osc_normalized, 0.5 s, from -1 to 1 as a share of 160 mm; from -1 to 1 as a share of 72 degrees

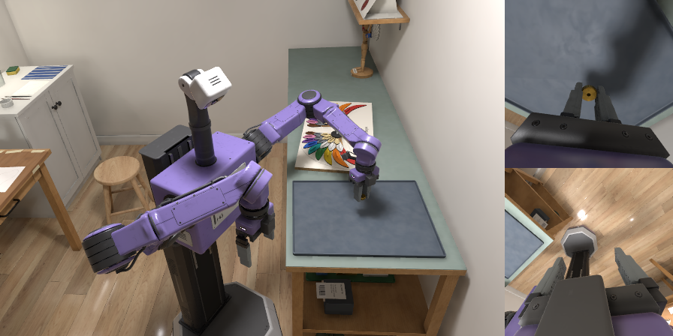R 377 -197 1151, 0 0 -100, 0 -100 0, 94. L 447 359 938, 1 0 -100, 50 87 0, 26. Base. Camera 785 -734 1893, -49 64 -59, 82 56 -6

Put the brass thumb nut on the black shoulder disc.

[0.000, 0.000, 0.000, 0.000, 0.000, 0.000, -1.00, -0.438, 0.695, -0.004, -0.004, 0.003, 0.288, 0.99, 0.000, 0.000, 0.000]
